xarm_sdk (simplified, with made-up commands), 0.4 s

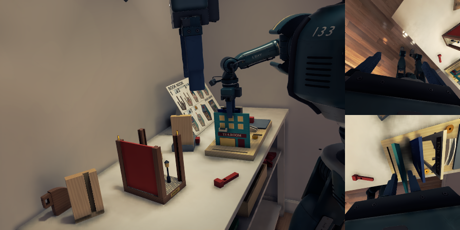R 199 -508 176, 1 0 -100, -49 -87 0, 28. L 403 205 470, 0 0 -100, 0 -100 0, 110. Base. Camera 437 653 540, 1 -96 -28, -99 2 -11
right.set_servo_cartesian([198.7, -508.4, 175.6, -179.8, -0.5, -29.2])
right.set_gripper_position(220)
left.set_servo_cartesian([402.5, 204.7, 469.8, -180.0, 0.0, 0.1])
left.set_gripper_position(850)
base.move(0.0, 0.0, 0.0)

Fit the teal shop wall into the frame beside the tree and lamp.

right.set_servo_cartesian([199.0, -508.9, 150.5, -179.8, -0.6, -29.2])
left.set_servo_cartesian([402.7, 204.7, 469.7, -180.0, 0.0, 0.1])
